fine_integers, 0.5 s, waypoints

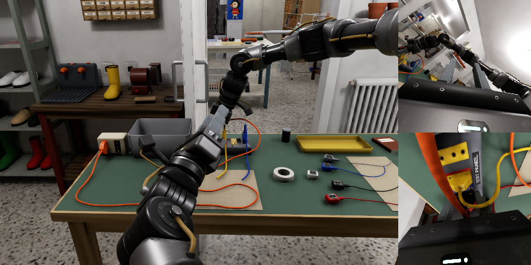R 558 -632 918, 34 6 -94, -20 98 0, 45. L 469 -223 1151, -19 -90 39, -65 41 64, 40. Camera 364 289 1358, 24 -88 -42, -97 -25 -2
55762,-63216,91751,-2749,27750,442,4494,46918,-22277,115083,10395,-5745,5205,3992

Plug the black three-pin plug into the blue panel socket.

55710,-63172,89648,-2803,27778,509,2994,46936,-22318,115065,10501,-5672,5237,3992
